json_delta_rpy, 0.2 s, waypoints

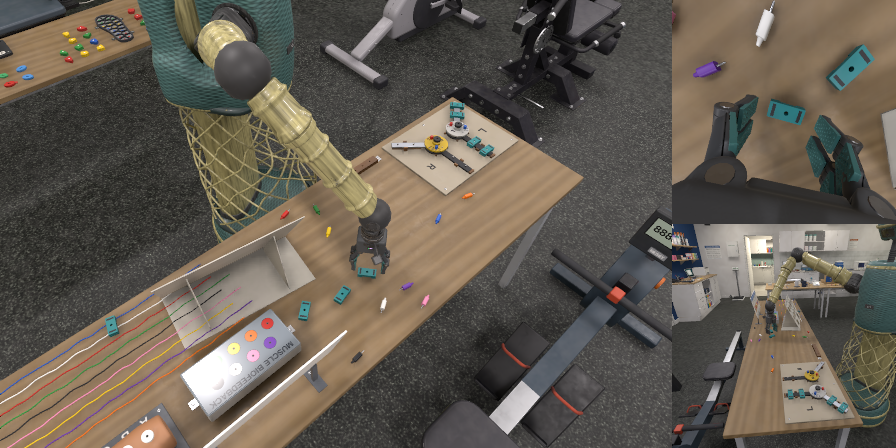R 649 -596 63, 0 0 -100, -99 -15 0, 74. Base. Camera 770 -1349 1232, -17 59 -79, 96 29 0

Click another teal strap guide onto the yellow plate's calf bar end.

{"arm": {"position": {"x": -0.8, "y": -0.9, "z": -10.6}, "grip": 0.60}, "base": {"forward": -0.1, "left": 0.0, "turn_left": 0.0}}
